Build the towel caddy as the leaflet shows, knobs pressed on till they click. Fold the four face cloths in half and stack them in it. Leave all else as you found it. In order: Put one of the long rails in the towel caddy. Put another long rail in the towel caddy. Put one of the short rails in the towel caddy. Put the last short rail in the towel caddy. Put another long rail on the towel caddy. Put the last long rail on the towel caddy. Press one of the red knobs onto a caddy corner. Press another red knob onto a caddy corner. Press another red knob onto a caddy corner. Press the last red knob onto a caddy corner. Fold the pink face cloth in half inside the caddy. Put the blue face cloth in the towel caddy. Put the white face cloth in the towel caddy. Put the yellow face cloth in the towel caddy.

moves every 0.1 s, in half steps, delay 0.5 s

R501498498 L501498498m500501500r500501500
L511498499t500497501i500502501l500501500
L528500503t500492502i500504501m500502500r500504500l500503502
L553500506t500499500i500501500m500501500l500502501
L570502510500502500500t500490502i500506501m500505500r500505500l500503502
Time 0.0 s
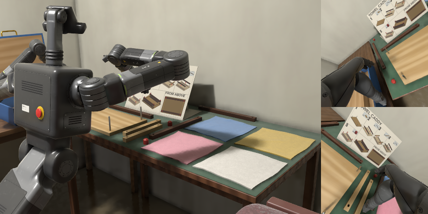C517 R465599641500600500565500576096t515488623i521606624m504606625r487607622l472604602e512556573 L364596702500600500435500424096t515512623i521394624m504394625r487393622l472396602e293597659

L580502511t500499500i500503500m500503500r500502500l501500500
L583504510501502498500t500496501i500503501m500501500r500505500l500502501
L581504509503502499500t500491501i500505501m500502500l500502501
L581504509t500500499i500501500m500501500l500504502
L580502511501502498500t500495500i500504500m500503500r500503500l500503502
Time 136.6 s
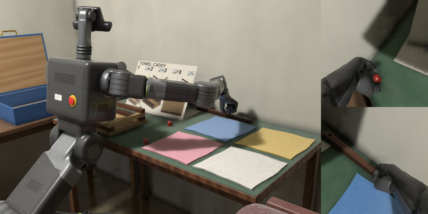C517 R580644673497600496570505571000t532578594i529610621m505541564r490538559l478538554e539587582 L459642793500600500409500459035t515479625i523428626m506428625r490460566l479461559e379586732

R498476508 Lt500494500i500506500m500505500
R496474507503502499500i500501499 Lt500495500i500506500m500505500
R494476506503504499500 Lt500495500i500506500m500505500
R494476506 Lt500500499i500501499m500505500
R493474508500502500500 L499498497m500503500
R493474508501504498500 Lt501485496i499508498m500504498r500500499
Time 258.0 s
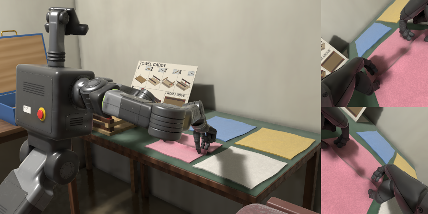C517 R536643574500600501555499584031t516526623i524572625m506572624r490540560l479540554e498579480 L502643606500600500420501440024t516468622i524428625m506430624r490460560l479461554e426592649

R499504497t501513496i499490498m499492498r500501499 Lt500491498i499508499m500507499
R499504497t501507499r500501499l500500499 Lt501486496i499511498m500508498r500499499l500499499
R497506497t500502501i500495500m500496500 L494504498t501489497r500499498
Rt500497502i500498500m500499501r500501499 Lt500496499i499507499
Rt499495502i500498500 L494504500t499503502i500504500m500500501l500500499
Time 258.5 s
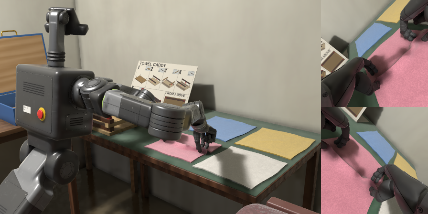C517 R536643574500600500555500584015t516536621i523566624m506566623r490541558l478542552e498579480 L502643606501600500420501440024t516469623i524429625m506431624r490458558l478460553e426592649

Rt499495502i500499501m500499501 Lt499505502i500502500
Rt499495502m500500501r500500501l500500501 L496506501t499505502
Rt499494502i500501501m500501501r500498503 Lt499507502i500501500m500498501r500502504l501501503
R497506495t499493502r500499505l500499504 Lt499509503m500498502r500503510l501503508
Rt499493502m501502501r500498507l501498505 Lt499511503m500497502l501502508
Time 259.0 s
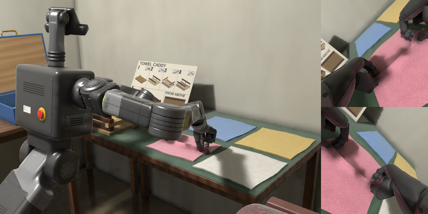C517 R536643574500600501555500584006t516541621i523562624m506562623r490543556l478542551e498579480 L502643606501600500420501440007t516459621i523435625m506439623r490457557l478458552e426592649

Rt500498501m500501501r500499507l501498507 L496504499t499506502
Rt500504500i500498500m500499500r500499503l501499504 Lt500497500i499503500m500501500r500500501l500500501
R497506497t501508498i500496499m500497499r500501498l501500499 Lt501489497i499506499m500504499r500500497l500500498
Rt501508498i500495499m500496499r500500497 L496506501t501487496i499508498m500506498l501500497
Rt501512496i499492498m500493498r500500497 Lt502484494i499511497m499508497r500500497
R497504497r500500497l500500498 L496504501i499510497r500500497l501499497
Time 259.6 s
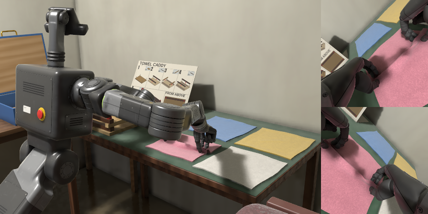C517 R536643574500600501555499584014t515534623i523562625m506563624r490541561l478541555e498579480 L502643606501600500420501440014t515466623i524435625m506438624r490460565l479461558e426592649

R497504497t501516494i498490497m499491497l500500498 Lt502483492i498512496m499509496r500500497
Rt502517493i498489496m499491496r500500497l500500498 Lt502483493i498511496m500509496r500500497l500500498
R497506497t502520490i498487495m499489495r500501497l500501498 L496506501t502482492i498512496m500510496r500500497l500500498
Rt503521490m500488495l500501498 Ll500500498
Rt503521490i498487495r500501498l500501498 Lt502482491i498513495m499511495r500499498l500499498
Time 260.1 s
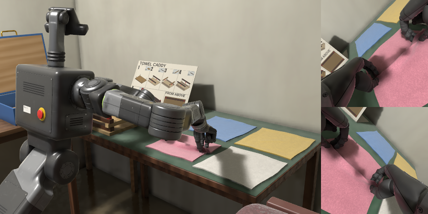C517 R536643574500600501555500584006t516540622i524561625m506561624r490540562l479540556e498579480 L502643606501600500420501440005t516459622i524437625m506441624r490460563l479461557e426592649

Rr499501498 Lt502481491r500499498l500499498
Rt503522490l500501499 L496504501
Rm499488495r499501499 Li498513496m500511495r499499499l500499499
Ri498486495r500501499
R499506496 L497506501t502481491r499499499
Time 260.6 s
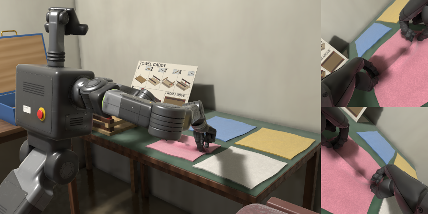C517 R536643574500600501555500584003t516542622i523559625m506559624r490541558l478541552e498579480 L502643606501600500420501440000t517456621i523440625m506443624r490460559l479460553e426592649

Li498514495m500512495r500498499
Rm500487494 Lt502480491
hold
Lt502480490i497514495m498512494
Lt502479490
hold
Rt502523489
Li498515494
R497502497 L497502503m501512494
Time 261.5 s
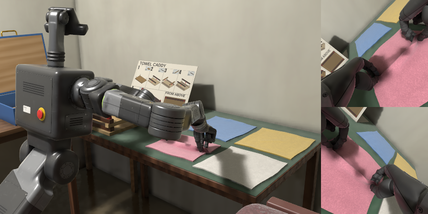C517 R536643574500600501555500584002t516542622i523559625m507559624r490543556l478542551e498579480 L502643606500600500420500440000t517455622i524441625m507444624r490457556l478458551e426592649

R497498497 L497498503
R499492497 L497492503t502479489
R499484497 L497484503t502478489m499512494
R498480499i498486495 L497480501
R497478501 L496480501
R497478501 L496480499
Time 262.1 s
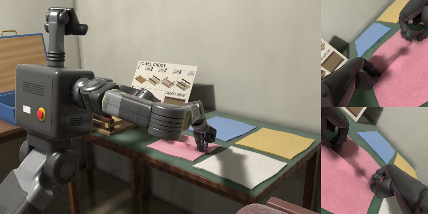C517 R536643574500600500555500584002t516542622i523559625m508559624r490543556l478542551e498579480 L502643605500600500420500440000t516454622i525443625m505445624r490457556l478458551e426592648

R497480501i497486495 L498480499i496511496
R497484501 L498484499
hold
Ri498485494 Li497513494
hold
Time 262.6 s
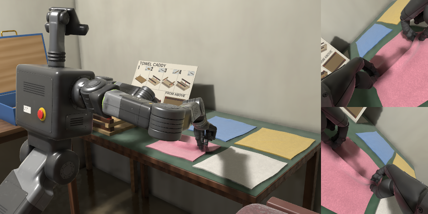C517 R536640573499600500555501584002t516541622i524559625m508558624r490543556l478542551e498579480 L501639606500600500420500440000t517448620i525446624m506451622r490457556l478458551e426591649

Lt502486493i498513495
Lt500496497i499507497m499501499r500502502l501501502
Lt498510502i500499500m499494502r500502506l501502505
Lt498517504i501496502m500490504
Li501496502m500491504r500501504l500501504
Lt498513503i500497501m500493503r500500502
Lt499508501i499496500m500495501r500500502l500500502
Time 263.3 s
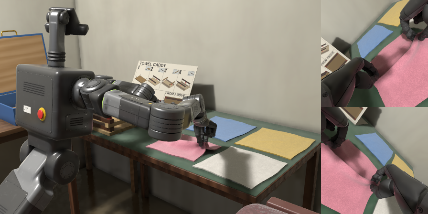C517 R536637573499600500555501584002t516541623i523559625m508558624r490543556l478542551e497579480 L501637606500600500420500440000t517448620i524445625m506451622r490457556l478458551e426590649

Lt500505500r500500502l500500502
Lt500503500m501497499r500500502
Li500499499r500500502l500500502
Lt500503500i500497499m501496499r500500502
Lt501503501
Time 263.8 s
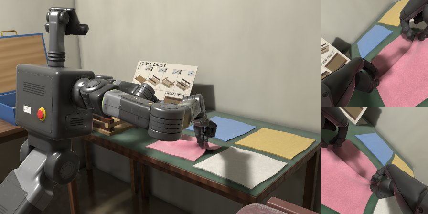C517 R536637573499600500555501584002t516541623i523559625m508558624r490543556l478542551e497579480 L501637606500600500420500440009t514465624i525441626m505441626r490459562l479461557e426590649

hold
hold
Lt500504500i500496500m500496500
Lm500497500
Lt500503500
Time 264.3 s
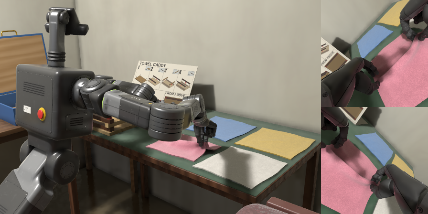C517 R536637573499600500555501584002t516541623i523559625m508558624r490543556l478542551e497579480 L501637606500600500420500440018t514470624i524436625m506436625r490459566l478461560e426590649

hold
Lt500504500i500496500m500496500
hold
hold
hold
L497496501t500504500i499497500m500496500
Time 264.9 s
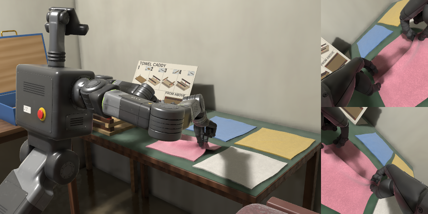C517 R536637573499600500555501584002t516541623i523559625m508558624r490543556l478542551e497579480 L501637606500600500420500440029t515475624i524431625m507431625r490459566l478461560e426590649

Li499496500
hold
L498498499
hold
hold
L498500499
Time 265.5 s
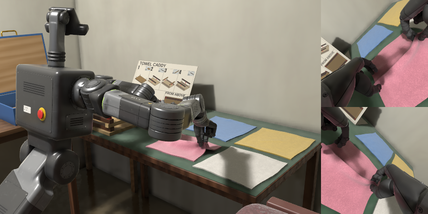C517 R536637573499600500555501584002t516541623i523559625m508558624r490543556l478542551e497579480 L501637606500600500420500440037t515479624i524427625m507427625r490459566l478461560e426590649

L498506499
L498512499
L497514501
L497514501
L497514501
L498510499
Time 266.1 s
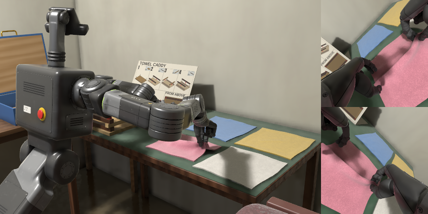C517 R536637573499600500555501584002t516541623i523559625m508558624r490543556l478542551e497579480 L502637606500600500420500440043t514482624i523424625m507424625r490459566l478461560e426590649

R498496499
L498500499
hold
hold
hold
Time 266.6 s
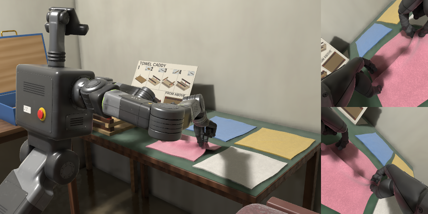C517 R536637573499600500555501584002t516541623i523559625m508558624r490543556l478542551e497579480 L502641606500600500420500440043t515482624i523424625m507424625r490459566l478461560e426592649

hold
L497500501
L497504501
L497506501
L498504499
L498504499
Li501500500
Lt501500500
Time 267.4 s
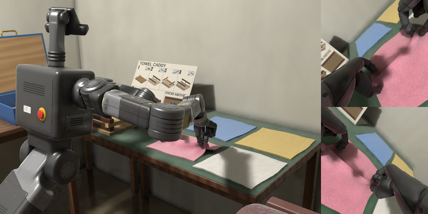C517 R536637573499600500555501584002t516541623i523559625m508558624r490543556l478542551e497579480 L502642606500600500420500440043t515482624i523424625m507424625r490459566l478461560e426592649

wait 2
Lt501498500i500501500
Lt501493500i500503500m500503500r500500499l501500499
Lt501487498i499506499m500505499r500500497l501500497
Lt501485498i499507499m500507499
Lt501484496i499509498m499508498r500500497
Lt501491498i500506499m499506499r500500497l501500498
L496502499t500498500i500504500m500503500l501500498
Lt499504502r500500497l500500498
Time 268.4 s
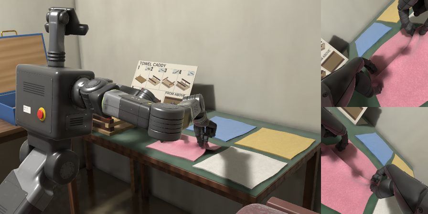C517 R536637573499600500555501584002t516541623i523559625m508558624r490543556l478542551e497579480 L502643606500600500420500440043t515482624i524424625m507424625r490459566l479461560e426593649

L496502499t499505502i500501501m500500501r500500497l500500498
L496504499t499505501r500499498l500499498
Lm500500501l500499499
Lt499505501i500499500m500499501r500500502l500500501
Lt500506501i501498500m500497501r500502503l500500503
